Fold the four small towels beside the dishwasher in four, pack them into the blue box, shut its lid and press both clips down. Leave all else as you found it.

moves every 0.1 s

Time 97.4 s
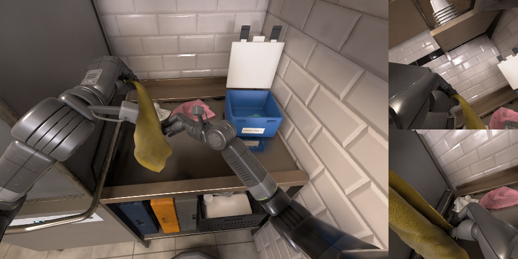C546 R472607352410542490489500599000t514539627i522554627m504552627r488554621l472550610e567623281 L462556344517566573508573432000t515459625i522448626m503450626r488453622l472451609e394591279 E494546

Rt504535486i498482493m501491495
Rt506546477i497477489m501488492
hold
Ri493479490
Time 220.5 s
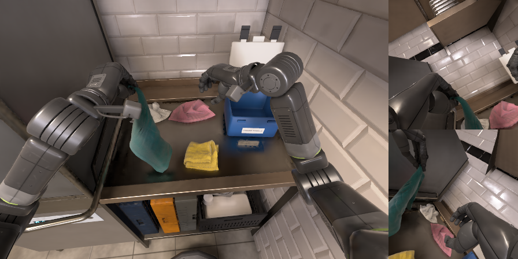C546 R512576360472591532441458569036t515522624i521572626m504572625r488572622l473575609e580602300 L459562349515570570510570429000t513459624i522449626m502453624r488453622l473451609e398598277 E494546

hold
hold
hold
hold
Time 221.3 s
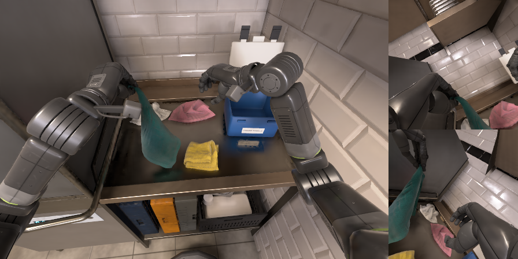C546 R512576360472591532441458569036t515522624i521572626m504572625r488572622l473575609e580602300 L459562349515570570510570429000t513459624i522449626m502453624r488453622l473451609e398598277 E494546

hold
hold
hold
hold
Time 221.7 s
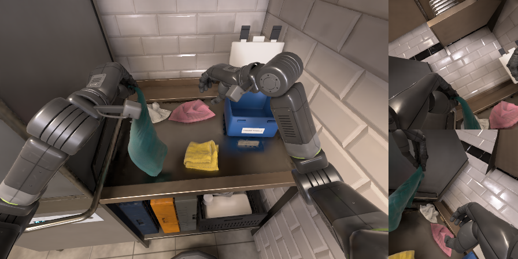C546 R512576360472591532441458569036t515522624i521572626m504572625r488572622l473575609e580602300 L459562349515570570510570429000t513459624i522449626m502453624r488453622l473451609e398598277 E494546

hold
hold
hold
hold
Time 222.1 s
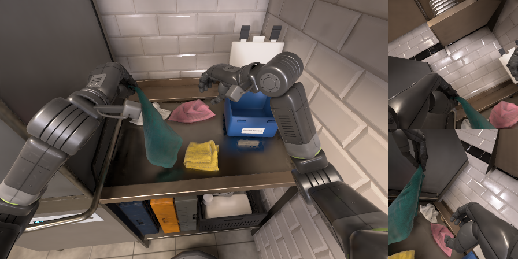C546 R512576360472591532441458569036t515522624i521572626m504572625r488572622l473575609e580602300 L459562349515570570510570429000t513459624i522449626m502453624r488453622l473451609e398598277 E494546

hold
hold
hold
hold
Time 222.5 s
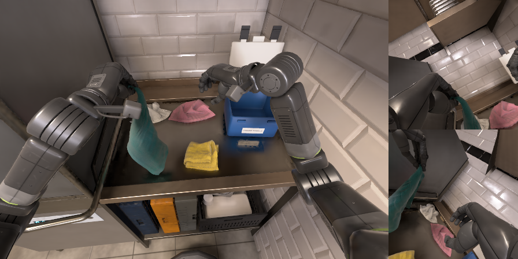C546 R512576360472591532441458569036t515522624i521572626m504572625r488572622l473575609e580602300 L459562349515570570510570429000t513459624i522449626m502453624r488453622l473451609e398598277 E494546

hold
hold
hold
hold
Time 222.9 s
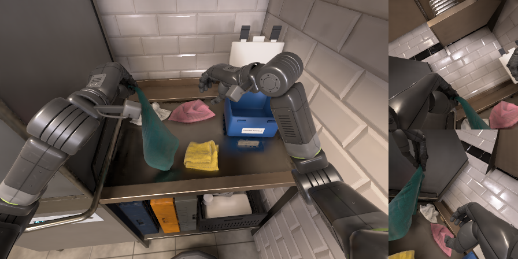C546 R512576360472591532441458569036t515522624i521572626m504572625r488572622l473575609e580602300 L459562349515570570510570429000t513459624i522449626m502453624r488453622l473451609e398598277 E494546

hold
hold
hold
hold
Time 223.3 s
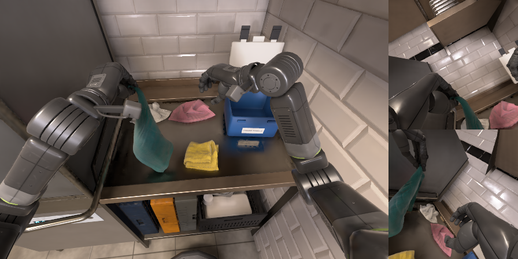C546 R512576360472591532441458569036t515522624i521572626m504572625r488572622l473575609e580602300 L459562349515570570510570429000t513459624i522449626m502453624r488453622l473451609e398598277 E494546

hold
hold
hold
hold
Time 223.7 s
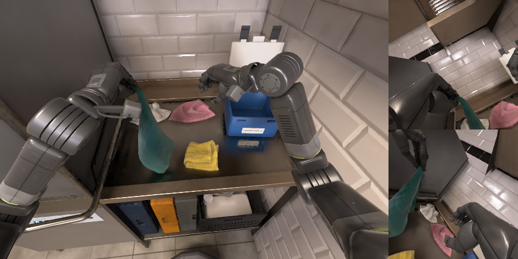C546 R512576360472591532441458569036t515522624i521572626m504572625r488572622l473575609e580602300 L459562349515570570510570429000t513459624i522449626m502453624r488453622l473451609e398598277 E494546

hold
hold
Re487507499
Re476513498
